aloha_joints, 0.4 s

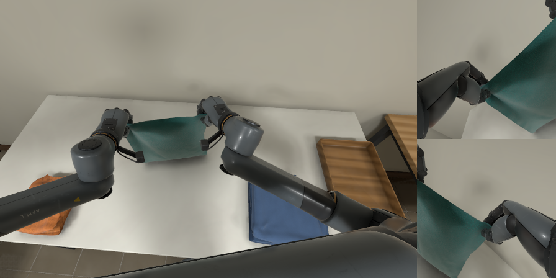R joints 7 35 -44 119 -16 -48 62, 542 -61 1161, 41 24 -88, 89 13 45, 0, tips 18 43 122, 24 58 125, 6 57 124, -13 51 121. L joints 24 69 -64 124 -19 -57 89, 540 179 1160, 45 6 -89, -89 13 -44, 0, tips 15 -45 122, 24 -55 124, 6 -56 125, -13 -50 121. Torso joints 927. Base. Head -9 56. Camera 121 -11 1670, 55 -9 -83, -16 -99 0
[0.426, 1.207, -1.122, 2.172, -0.337, -0.987, 1.556, 0.00, 0.015, -0.045, 0.122, 0.024, -0.055, 0.124, 0.006, -0.056, 0.125, -0.013, -0.050, 0.121, 0.120, 0.619, -0.769, 2.077, -0.279, -0.831, 1.090, 0.00, 0.018, 0.043, 0.122, 0.024, 0.058, 0.125, 0.006, 0.057, 0.124, -0.013, 0.051, 0.121, 0.927, 0.000, 0.000, 0.000, -0.157, 0.979]

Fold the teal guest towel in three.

[0.325, 1.202, -1.163, 2.168, -0.518, -0.993, 1.651, 0.00, 0.021, -0.072, 0.107, 0.023, -0.037, 0.115, 0.006, -0.046, 0.119, -0.013, -0.050, 0.121, -0.021, 0.604, -0.789, 2.070, -0.459, -0.738, 1.156, 0.00, 0.022, 0.072, 0.107, 0.022, 0.037, 0.116, 0.006, 0.047, 0.119, -0.013, 0.051, 0.121, 0.927, 0.000, 0.000, 0.000, -0.156, 0.977]
